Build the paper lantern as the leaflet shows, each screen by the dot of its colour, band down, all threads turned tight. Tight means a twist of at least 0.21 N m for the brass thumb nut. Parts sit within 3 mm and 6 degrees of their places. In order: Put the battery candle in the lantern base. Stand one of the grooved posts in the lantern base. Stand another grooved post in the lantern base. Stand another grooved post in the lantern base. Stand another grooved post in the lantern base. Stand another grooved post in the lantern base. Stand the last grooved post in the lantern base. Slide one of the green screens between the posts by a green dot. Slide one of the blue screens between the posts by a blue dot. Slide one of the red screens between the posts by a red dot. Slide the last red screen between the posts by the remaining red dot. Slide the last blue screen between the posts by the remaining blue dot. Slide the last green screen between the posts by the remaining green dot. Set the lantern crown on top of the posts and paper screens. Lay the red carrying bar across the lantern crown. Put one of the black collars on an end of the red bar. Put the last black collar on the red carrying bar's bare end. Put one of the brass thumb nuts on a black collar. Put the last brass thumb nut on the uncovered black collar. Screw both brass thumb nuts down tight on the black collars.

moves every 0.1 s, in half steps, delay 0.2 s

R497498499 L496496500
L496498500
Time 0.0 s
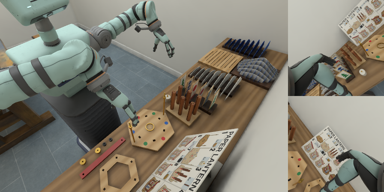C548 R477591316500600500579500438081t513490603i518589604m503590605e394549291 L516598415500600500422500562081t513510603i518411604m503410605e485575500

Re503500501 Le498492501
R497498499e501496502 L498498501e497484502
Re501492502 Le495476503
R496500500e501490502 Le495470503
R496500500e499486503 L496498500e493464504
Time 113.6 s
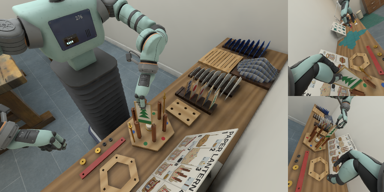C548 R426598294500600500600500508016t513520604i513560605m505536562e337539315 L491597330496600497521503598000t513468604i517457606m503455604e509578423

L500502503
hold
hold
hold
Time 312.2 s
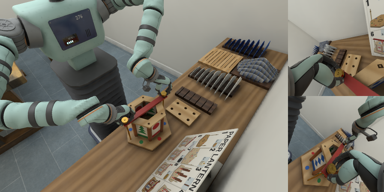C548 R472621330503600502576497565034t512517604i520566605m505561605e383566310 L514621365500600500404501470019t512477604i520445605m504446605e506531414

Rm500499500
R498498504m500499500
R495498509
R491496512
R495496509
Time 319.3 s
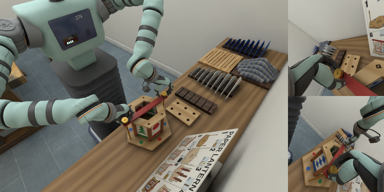C548 R471621331502600501576498564019t512522604i520553605m505553605e383566310 L514621364500600500404500470031t512482604i520439605m505439605e506531414

Lt500496500i500501500m500499500
Lt500496500i500499500
L497496502t500496500
Lt500496500
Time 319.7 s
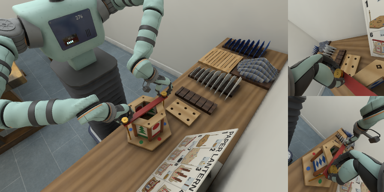C548 R471621331502600501576498564019t512522604i520553605m505553605e382566310 L514621364500600500404500470025t513478604i520442606m505440605e506531414

Lt500496500
Lt500498500
Lt501492498i499507499m500505499
Lt501484494i499511497m500509497
Lt502478491i499514496m500512496
hold
Lt502477491i498513496m499512496
Lt502477490
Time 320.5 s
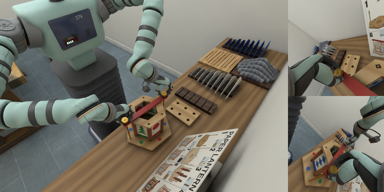C548 R471621331502600501576498564019t512522604i520553605m505553605e382566310 L513621364500600500404500470018t513473604i521443605m505441605e506531414

hold
L500496503500506500500t502476489i498514496m500512496
L501496504500530500500t502475489m500513495
L501496504500558500500
L501496504500572500500t502473487i497515495m500514495
L500496503500570500500t500471486i497516495
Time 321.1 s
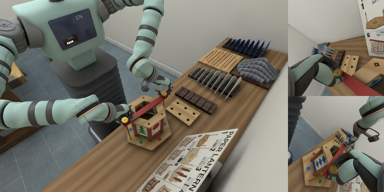C548 R471621331502600501576498564019t512522604i520554605m505553605e383566310 L513621364500600500401500486018t515473604i521443605m504442605e509531418

L500496503500542500500
L498496501498514501500
Lt497471486
hold
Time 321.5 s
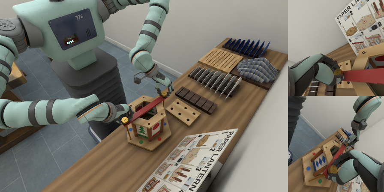C548 R471621331502600501576498564019t512522604i520554605m505553605e382566310 L514621364501600500403500525017t517472604i519443605m504443605e514531424

L498496501500504500500
L498496501500522500500t496472486
L500496503500540500500
L501498504500550500500
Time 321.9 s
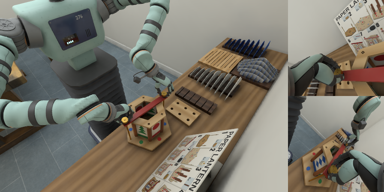C548 R471621331502600501576498564019t512522604i520554605m505553605e383566310 L514621364500600500403500526017t517472604i519443605m504443605e514531425

L501498504500548500500t495472486i499517494
L501496504500530500500
hold
hold
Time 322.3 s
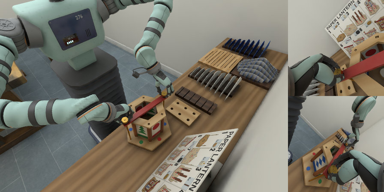C548 R471621331502600501576498564019t512522604i520554605m505553605e382566310 L514621365501600500418501558017t518472604i520443605m504443605e520533433

L500496503500510500500t492472486i497516495
L501496504500516500500
L502496506498518501500
L503496508498516501500i497513495m502514494
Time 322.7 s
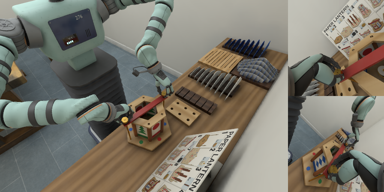C548 R471621331502600501576498564019t512522604i520554605m505553605e383566310 L513621364501600500422500563016t517472604i521445605m503442605e520533435

L503496508500510500500
Lt491472486
hold
hold
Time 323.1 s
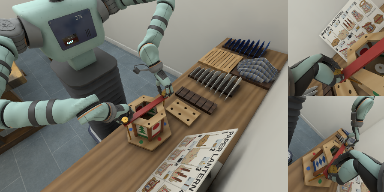C548 R471621331502600501576498564019t512522604i520554605m505553605e383566310 L514621365501600500428501570016t517472604i520444605m504442605e521533437

L502498506501508502500
L503498508501516502500t490472486
L506496511500518500500
L509496511500516500500t492474486i499509497
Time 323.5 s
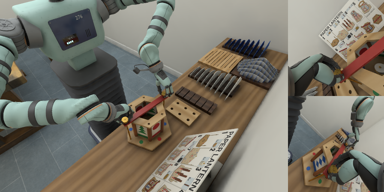C548 R471621331502600501576497564019t512524604i520555606m505554605e383566310 L513621364500600500431500573014t515471604i520447604m506441605e522533438

hold
hold
Rt505527488i497480492m499484492
Lt491475487
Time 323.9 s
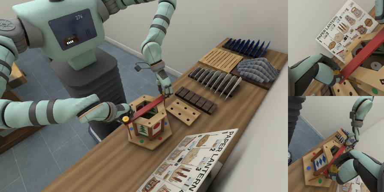C548 R472621332502600502576497564018t513524604i520556606m505555606e383566310 L514621365500600500438500579013t515470603i520447604m506440605e523534440

Lt496481491i499507498m499512495
Lt497493498i500502500m500505499
Lt500501500i500499500m500499500
Lt499501500i500499500m500499500
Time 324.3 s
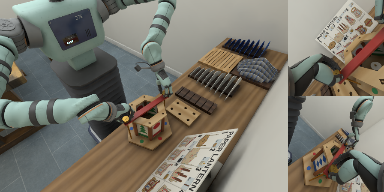C548 R472621332502600502576497565018t513524604i519556606m503555605e383566310 L514621365500600500438500579014t516470604i520447604m506440605e523534440

Lt498501500i499499500m500498500
Lt497501500i499498500m500498500
Lt496507500i499495500m500495500
Lt495514500i500489500m499493500
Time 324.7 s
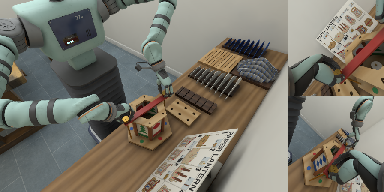C548 R472621332502600501576498565018t513524604i519556606m503555605e383566310 L514621365500600500438500579020t518473604i520444605m507438605e523533441

Lt495515500i500488500m499496500
Lt498509500i500493500m499500500
Rt504528488m501485493 Lt499502500i500500501m500503500
L503498500t500499500
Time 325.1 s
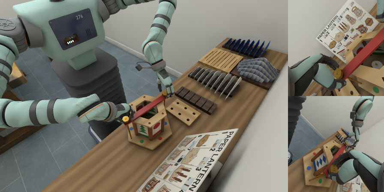C548 R472621332502600501576498565018t513524604i519556606m503554605e383566310 L515621366500600500438500578043t513487604i520432605m506432605e523533441

L510498503500496500500i500503500
L505498504500476500500e493494485
L498496501499454498500
L497496500500444497500
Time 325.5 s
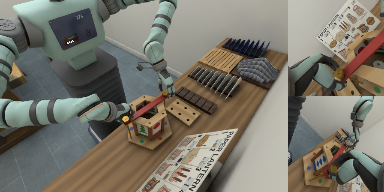C548 R472621332502600501576498565018t512524604i519555606m504554605e383566310 L516621366499600500432500573039t513487604i520435605m506435605e522533440

L497496500502442499500
L497496500500440500500
L497496500500446500500
L497496500502468499500
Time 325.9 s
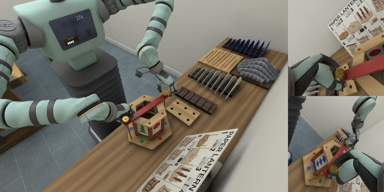C548 R472621332502600501576498565018t512524604i519555606m504555605e383566310 L516621366500600500407500537039t513486604i520435605m506435605e518532431

L496496501502488499500
hold
Rt503528488i498481493 L498498501t500498500i500502500m500503500
Lt500496500i500504500m500505500
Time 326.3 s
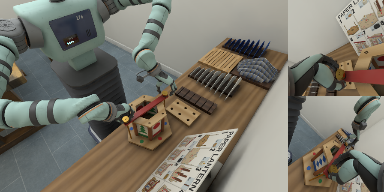C548 R472621332502600501576498565018t512524604i519555605m504555605e383566310 L516621366500600501403500523039t513486604i520435605m506435605e516532427

Lt500496500i500504500m500505500
Lt500496500i500504500m500506500
Lt500496500i500504500m500506500
Lt500496500i500504500m500506500
Lt500501500i500504500m500506500
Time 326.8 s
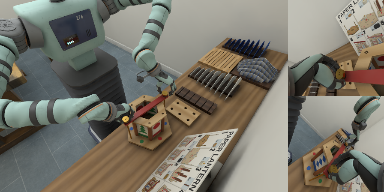C548 R472621331502600501576498564018t512524604i520555606m504555605e383566310 L516621366500600501403500523029t513483604i520440605m506442606e516532427

Li500504500m500506500
Li500504500m500506500
Li500504500m500501499
Lt500493499i500502499m499504498
